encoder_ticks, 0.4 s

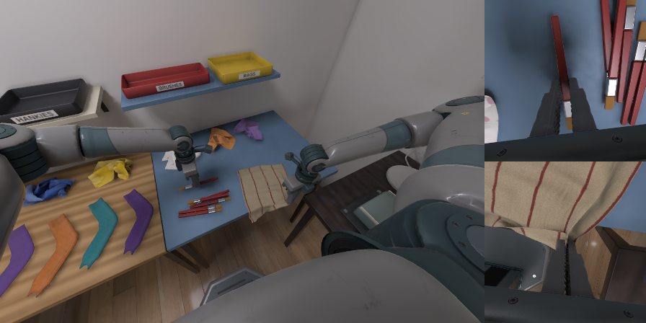R joints 88 73 -124 139 63 -65 68, 347 -347 23, 0 6 -100, 4 -100 -6, 3. L joints 89 13 -111 95 87 -68 -9, 574 2 41, 1 0 -100, -100 2 -1, 13. Torso joints 710. Base. Head -23 49. Camera 127 -32 652, 60 -25 -76, -38 -92 0
3054,2883,640,3629,2761,1311,2827,3,3062,2201,780,3128,3033,1270,1948,13,710,0,0,2048,1791,2607

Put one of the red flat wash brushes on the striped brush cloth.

3058,2885,642,3632,2767,1307,2825,0,3096,2198,787,3140,3070,1257,1941,9,707,0,0,2048,1791,2607
